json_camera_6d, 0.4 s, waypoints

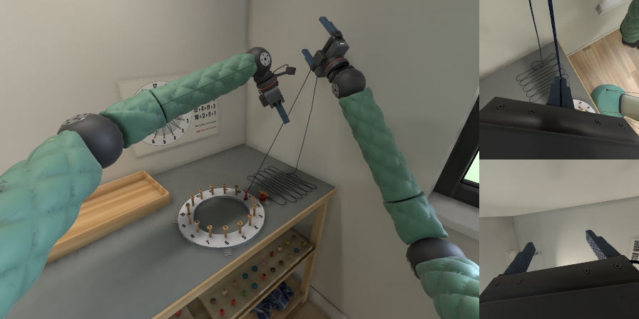R 239 -392 736, -34 -86 38, -24 48 85, 100. L 158 -138 788, 50 77 40, -3 47 -88, 1. Base. Head -6 28. Camera 549, 0 -88 -47
{"right": {"position": [0.239, -0.392, 0.736], "rotation": [0.907, -0.197, 0.373, -0.244, 0.475, 0.845], "gripper": 0.100}, "left": {"position": [0.158, -0.138, 0.788], "rotation": [0.866, -0.428, -0.258, -0.029, 0.473, -0.881], "gripper": 0.001}, "base": [0.000, 0.000, 0.000], "head": [-0.098, 0.480]}

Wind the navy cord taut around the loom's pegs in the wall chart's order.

{"right": {"position": [0.241, -0.393, 0.735], "rotation": [0.907, -0.197, 0.373, -0.244, 0.475, 0.845], "gripper": 0.100}, "left": {"position": [0.136, -0.144, 0.791], "rotation": [0.867, -0.436, -0.241, -0.008, 0.472, -0.882], "gripper": 0.000}, "base": [0.000, 0.000, 0.001], "head": [-0.100, 0.480]}
